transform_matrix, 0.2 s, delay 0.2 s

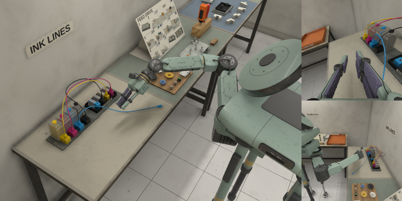R 673 206 145, -1 89 -45, 96 -11 -24, 21. Base. Camera -79 922 1192, 45 -56 -70, -74 -67 6
matrix: 0.264 0.964 -0.008 0.673 0.434 -0.111 0.894 0.206 0.861 -0.239 -0.448 0.145; gripper: 0.021
base: 0.000 0.000 0.000

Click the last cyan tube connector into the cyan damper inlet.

matrix: 0.254 0.963 -0.093 0.657 0.772 -0.144 0.620 0.128 0.583 -0.229 -0.779 0.137
